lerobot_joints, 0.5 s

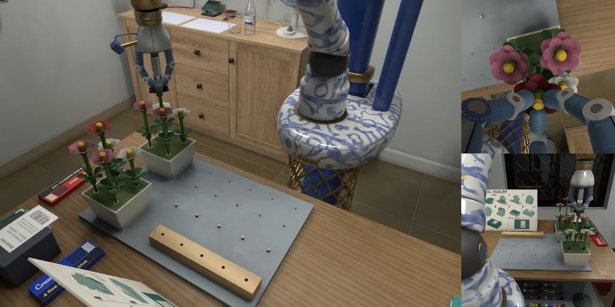R joints -5 41 -75 88 39 82 61, 409 -318 1062, -1 0 -100, -68 -73 1, 10, tips 0 -14 146, 12 7 146, -11 6 147. Torso joints 522. Base. Camera 968 263 1426, -67 -44 -60, -54 84 -1
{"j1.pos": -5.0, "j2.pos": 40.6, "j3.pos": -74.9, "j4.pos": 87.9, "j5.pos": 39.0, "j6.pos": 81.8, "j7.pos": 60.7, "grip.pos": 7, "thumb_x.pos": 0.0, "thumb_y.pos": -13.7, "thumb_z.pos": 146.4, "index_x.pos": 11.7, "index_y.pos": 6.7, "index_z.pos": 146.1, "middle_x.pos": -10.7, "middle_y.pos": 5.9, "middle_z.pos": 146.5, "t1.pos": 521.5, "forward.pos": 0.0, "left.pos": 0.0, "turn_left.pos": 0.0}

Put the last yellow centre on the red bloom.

{"j1.pos": -4.9, "j2.pos": 40.4, "j3.pos": -74.9, "j4.pos": 88.2, "j5.pos": 38.9, "j6.pos": 81.5, "j7.pos": 60.4, "grip.pos": 6, "thumb_x.pos": 0.0, "thumb_y.pos": -12.6, "thumb_z.pos": 146.3, "index_x.pos": 10.1, "index_y.pos": 5.6, "index_z.pos": 145.6, "middle_x.pos": -9.7, "middle_y.pos": 5.9, "middle_z.pos": 146.5, "t1.pos": 521.5, "forward.pos": 0.0, "left.pos": 0.0, "turn_left.pos": 0.0}
